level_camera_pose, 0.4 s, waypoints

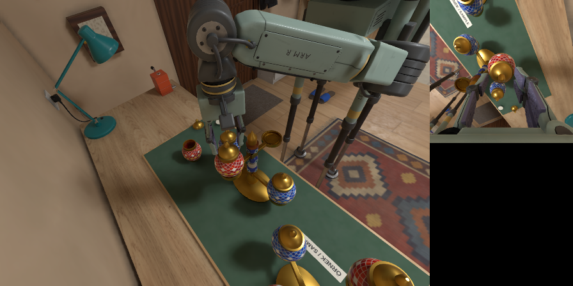R -22 350 309, 0 100 0, -99 0 -13, 51. Base. Camera 664, -11 75 65, 99 14 0
R495588327500600500401500487051 B500500500

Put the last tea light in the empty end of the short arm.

R494583332500600500401500488051
